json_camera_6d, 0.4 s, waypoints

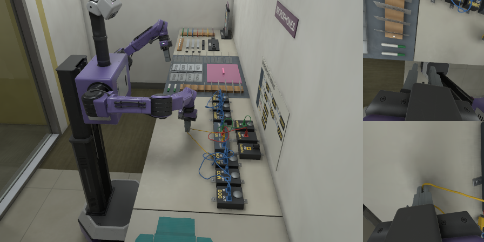R 35 45 1617, 0 84 54, 97 14 -22, 3. L -88 -402 1895, 19 93 32, -12 35 -93, 28. Base. Camera 951, 0 -84 -54
{"right": {"position": [0.035, 0.045, 1.617], "rotation": [0.257, -0.523, 0.813, 0.966, 0.140, -0.216], "gripper": 0.003}, "left": {"position": [-0.088, -0.402, 1.895], "rotation": [0.975, -0.136, -0.177, -0.120, 0.350, -0.929], "gripper": 0.028}, "base": [0.000, 0.000, 0.000]}

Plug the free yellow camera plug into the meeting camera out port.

{"right": {"position": [0.035, 0.044, 1.618], "rotation": [0.241, -0.525, 0.816, 0.970, 0.128, -0.205], "gripper": 0.000}, "left": {"position": [-0.089, -0.402, 1.895], "rotation": [0.975, -0.136, -0.177, -0.120, 0.350, -0.929], "gripper": 0.028}, "base": [0.000, 0.000, 0.000]}
